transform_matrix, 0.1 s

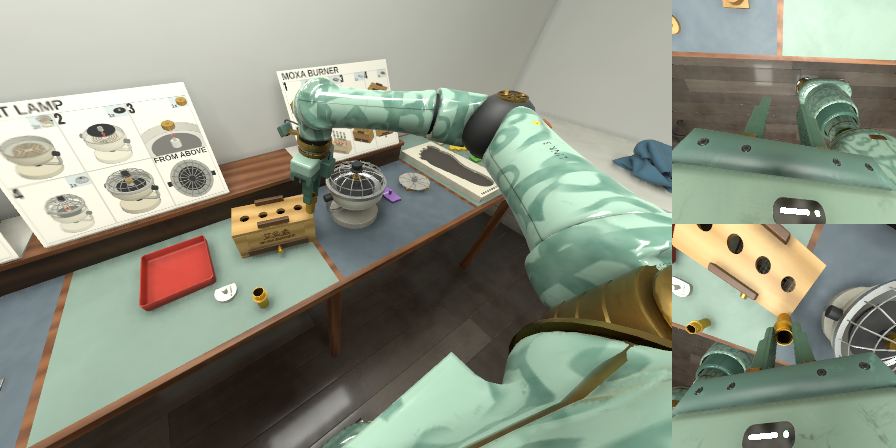R 573 -221 167, 12 9 -99, 56 -83 0, 22. L 385 365 259, 0 2 -100, -20 -98 -2, 38. Base. Head -32 45. Camera 166 -43 504, 60 -37 -70, -52 -85 0
right matrix: 0.817 0.565 0.119 0.573 0.558 -0.825 0.086 -0.221 0.147 -0.004 -0.989 0.167; gripper: 0.022
left matrix: 0.979 -0.202 0.000 0.385 -0.202 -0.979 0.017 0.365 -0.004 -0.017 -1.000 0.259; gripper: 0.038
base: 0.000 0.000 0.000
head: -0.551 0.780

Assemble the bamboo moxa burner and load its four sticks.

right matrix: 0.810 0.565 0.158 0.610 0.556 -0.825 0.102 -0.211 0.188 0.005 -0.982 0.162; gripper: 0.000
left matrix: 0.979 -0.202 0.000 0.385 -0.202 -0.979 0.016 0.365 -0.003 -0.016 -1.000 0.260
head: -0.549 0.780
